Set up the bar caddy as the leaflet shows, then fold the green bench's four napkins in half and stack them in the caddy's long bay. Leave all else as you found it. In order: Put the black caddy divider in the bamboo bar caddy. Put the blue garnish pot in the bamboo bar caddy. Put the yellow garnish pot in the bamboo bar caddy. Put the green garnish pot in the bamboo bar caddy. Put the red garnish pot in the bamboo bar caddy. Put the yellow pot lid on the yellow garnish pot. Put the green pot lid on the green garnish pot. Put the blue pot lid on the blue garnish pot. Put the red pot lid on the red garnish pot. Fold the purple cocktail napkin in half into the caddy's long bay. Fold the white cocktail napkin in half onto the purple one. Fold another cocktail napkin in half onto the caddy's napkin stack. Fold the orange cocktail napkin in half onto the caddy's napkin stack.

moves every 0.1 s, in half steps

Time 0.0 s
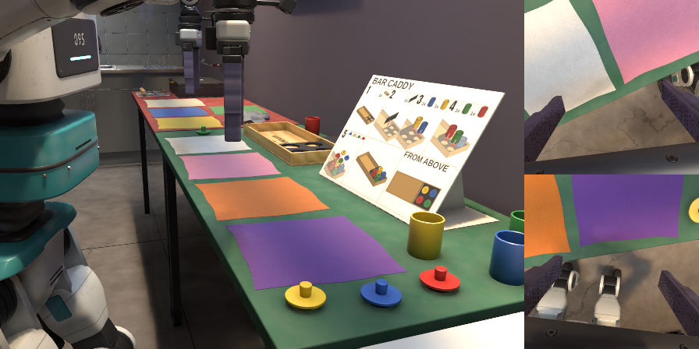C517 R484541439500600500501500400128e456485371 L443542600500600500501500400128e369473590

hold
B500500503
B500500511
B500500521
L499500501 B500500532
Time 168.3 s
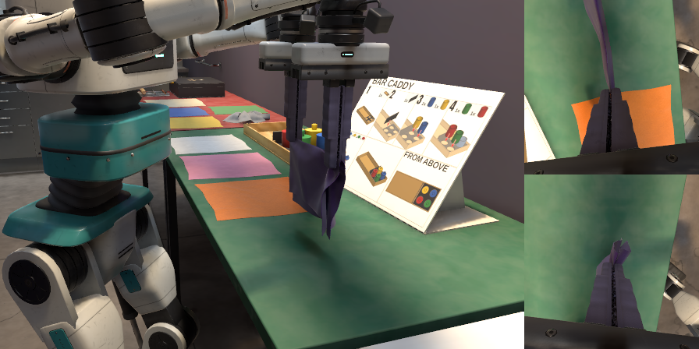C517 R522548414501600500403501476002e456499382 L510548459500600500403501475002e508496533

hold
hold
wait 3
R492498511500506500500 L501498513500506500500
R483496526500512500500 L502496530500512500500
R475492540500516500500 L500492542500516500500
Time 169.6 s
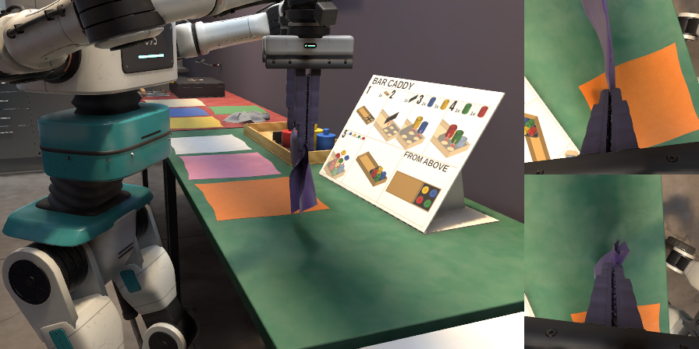C517 R512546429501600500400501498002e455494382 L511546476501600500400501497002e509493551

R466492557501524501500 L503492557501524501500
R466492557500522500500 L505492555501522501500
R466490560500522500500 L503492554500522500500
R468490558501522501500 L502492552500522500500e489488551
R472494551501520501500 L502492544501520501500e486478545
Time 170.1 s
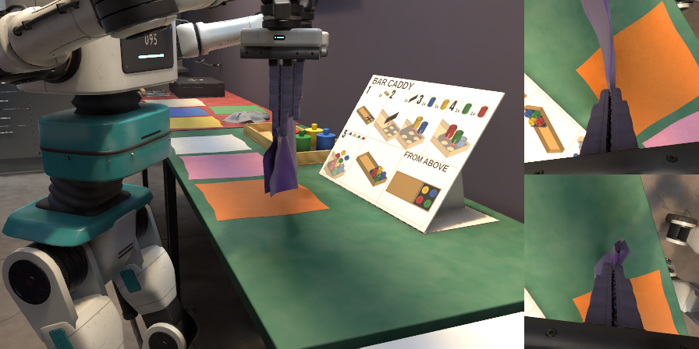C517 R502543447501600500402500522002e458491387 L512543492501600500402501522002e507493566

R476494541500518500500 L503492537501516501500e489486534
R483496531500512500500 L502496527500512500500
R489496523501508501500 L502496521500510500500
R493498513
hold
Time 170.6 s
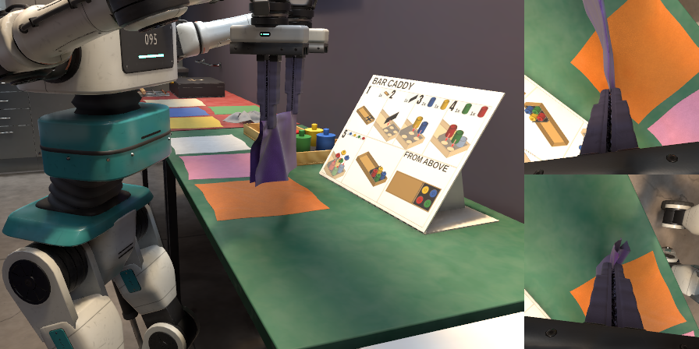C517 R498542455500600500405500532002e461489390 L512542499500600500405500532002e505491572

hold
hold
hold
hold
hold
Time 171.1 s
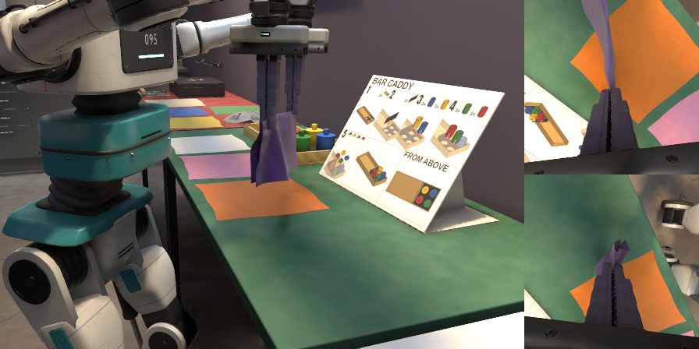C517 R498542455500600501405500532002e461489390 L512542499500600500405500532002e505491572

hold
hold
B497500500
B488500500
B475500500
B462500500
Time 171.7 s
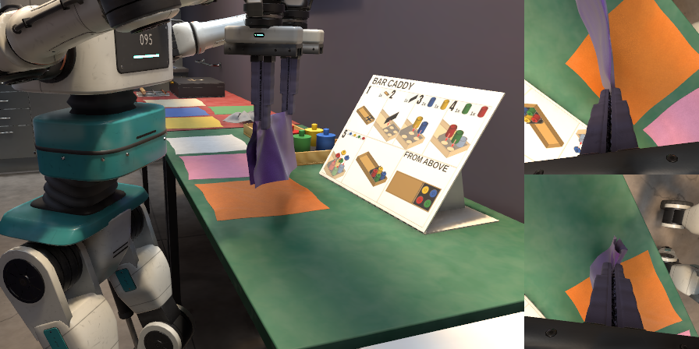C517 R495542455500600501405499532002e455489392 L510542500500600500405499532002e500491573

B451500500
R497500500499500499500 B444500500
B441500499
B440500499
B443500500
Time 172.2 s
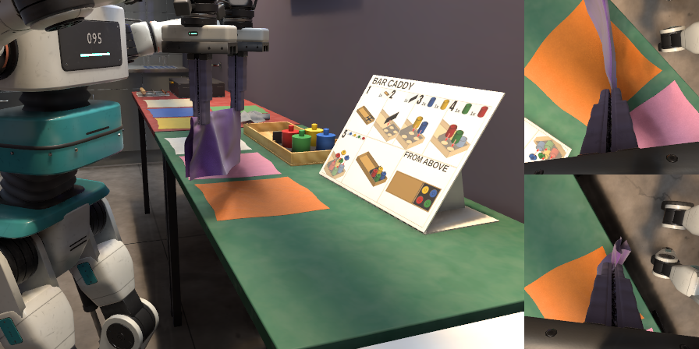C517 R467542463500600500405500532002e426489400 L481542508500600500405500532002e471491582

B450500500
R503500500 B460500500
B472500500
B485500500
B496500501
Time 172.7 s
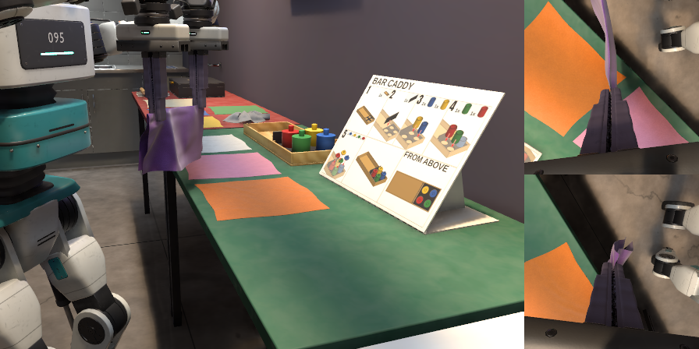C517 R444542470501600500405501532002e407489406 L459541514501600500405500532002e452491587

B501500506
B502500514
B500500522
B499500528
R499500501 L500500503 B499500535
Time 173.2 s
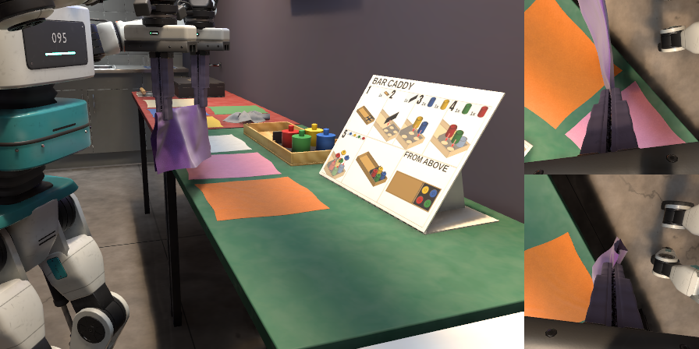C517 R447542475500600500403500526002e414489409 L459542521500600500403500526002e448491593

R500500503 B500500542
B500500548
B500500553
L499500501 B500500559
B500500564
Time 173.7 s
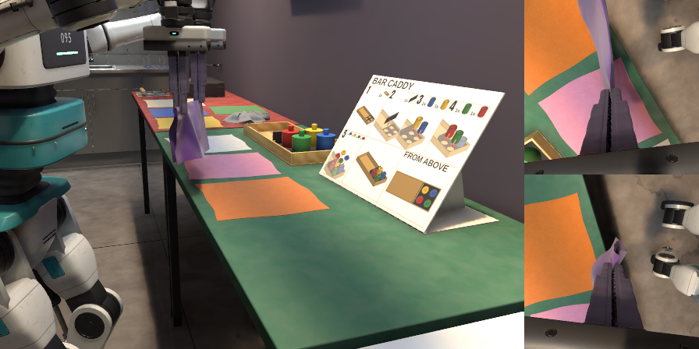C517 R452542495500600500400500507002e432489424 L455542541500600500400500507002e430491610

B500500568
B500500572
B500500575
B500500578
B500500580
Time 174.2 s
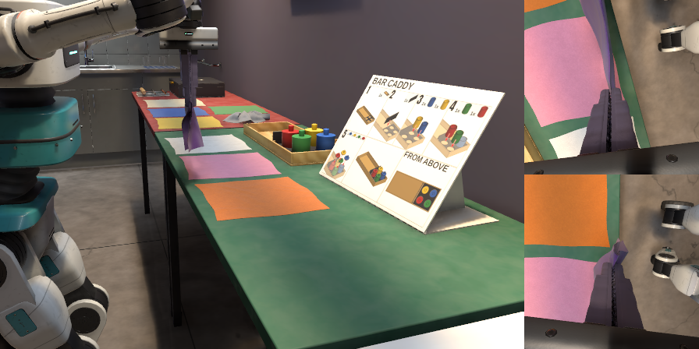C517 R453542523500600500402500479002e453489450 L443542569500600500402500479002e399491629

B500500582
B500500583
B500500583
B500500582
B500500580
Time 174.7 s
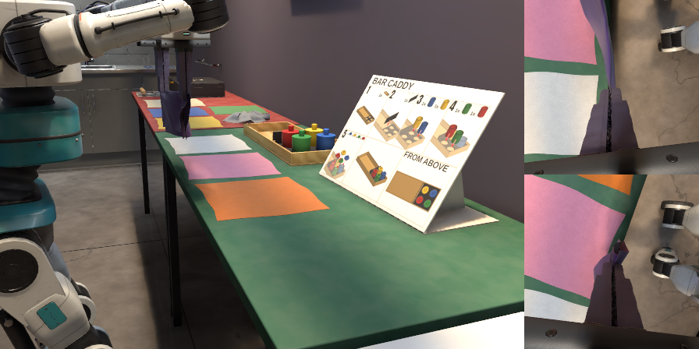C517 R444542555500600500414500450002e467489485 L420542595500600500414500450002e360491638

B500500579
B500500577
B500500574
B500500570
B500500565
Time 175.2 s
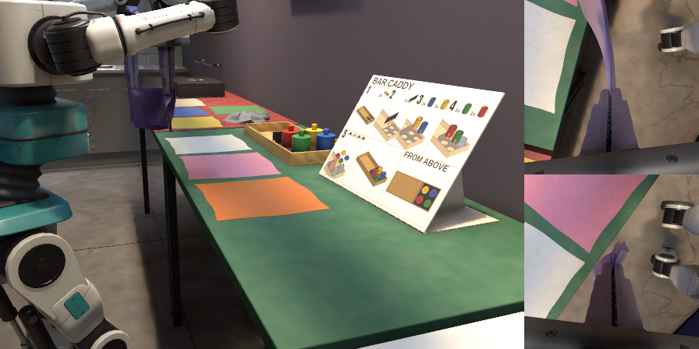C517 R429542577500600500430500429002e470489519 L395542610500600500430500429002e323491635

B500500561
B500500556
B500500551
B500500544
B500500538
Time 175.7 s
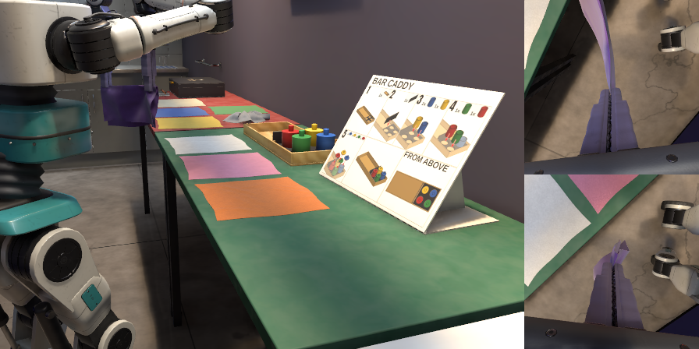C517 R411542594500600500448500414002e466489544 L371542617500600500448500414002e298491626

L501500499 B500500531
B500500524
R501500499 B500500517
L503500500 B500500510
R503500500 B502500504
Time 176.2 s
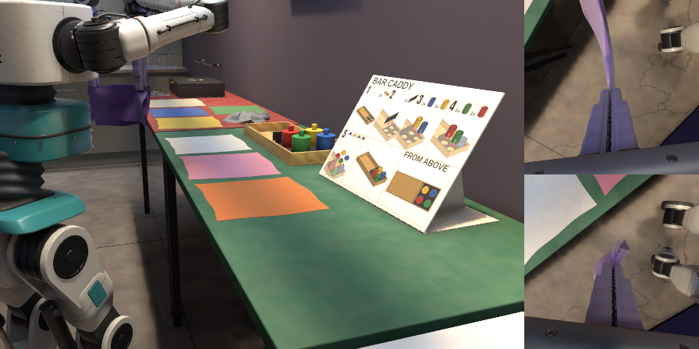C517 R405542598500600500455500410002e463489553 L363542619500600500455500411002e289491622

B511500501
B526500500
B540500500
B551500501
B556500501
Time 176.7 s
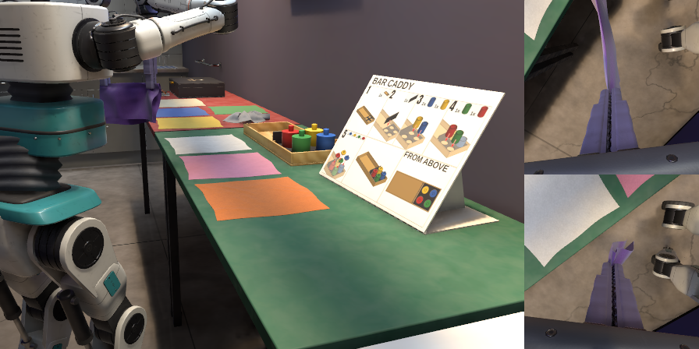C517 R411542613500600500456500410002e469489568 L369542633500600500456500410002e295491636

B554500501
B548500500
B537500500
B522500500
B508500501
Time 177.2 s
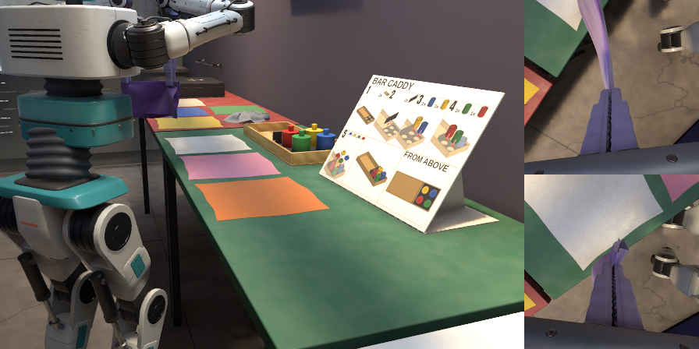C517 R420542635500600500456500410002e479489589 L378542655500600500456499410002e305491657

hold
B499500500
B501500499
B504500500
B505500500
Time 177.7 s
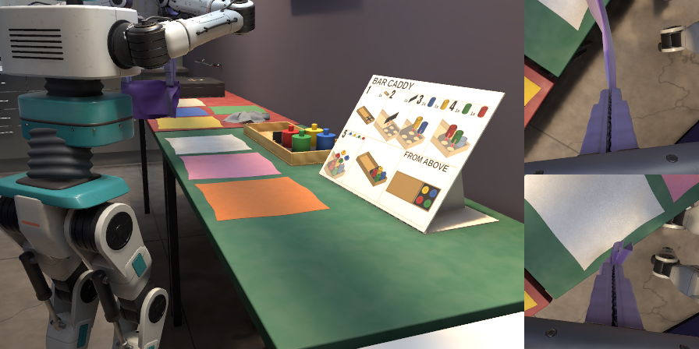C517 R420542635500600500456500410002e479489590 L378542655500600500456500410002e305491658

B506500500
B506500500
B507500500
B508500500
B508500500
